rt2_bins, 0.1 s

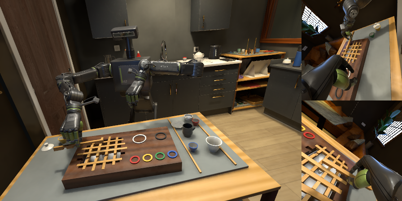R 668 -111 124, 16 5 -99, 95 28 17, 1, tips 15 35 125, 16 57 126, 6 45 64, -10 42 57, -22 41 53. L 416 89 194, 0 0 -100, -87 50 0, 7, tips 15 -31 124, 16 -62 126, 6 -43 74, -10 -40 66, -21 -39 60. Base. Camera 1158 303 536, -91 -14 -39, -12 99 -7

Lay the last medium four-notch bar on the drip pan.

0 130 146 125 130 125 126 255 128 128 128 128 128 128 128 128 128 128 128 128 128 128 128 128 128 128 128 128 128 237 128 128 128 128 128 128 128 128 128 128 128 128 128 128 128 128 128 128
